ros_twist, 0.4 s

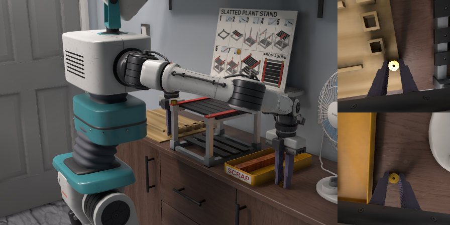R 476 -390 15, 0 0 -100, 6 -100 0, 24. L 422 219 23, 0 0 -100, 6 -100 0, 24. Base. Camera -528 -1361 642, 49 83 -27, 86 -51 -2

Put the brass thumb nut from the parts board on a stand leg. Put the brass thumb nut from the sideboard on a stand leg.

right_twist: {linear: {x: 0.000, y: -0.001, z: 0.086}, angular: {x: 0.00, y: 0.00, z: 0.00}}
right_gripper: {position: 0.000}
left_twist: {linear: {x: 0.001, y: 0.000, z: 0.087}, angular: {x: 0.00, y: 0.00, z: 0.00}}
left_gripper: {position: 0.000}
cmd_vel: {linear: {x: 0.000, y: 0.000}, angular: {z: 0.000}}
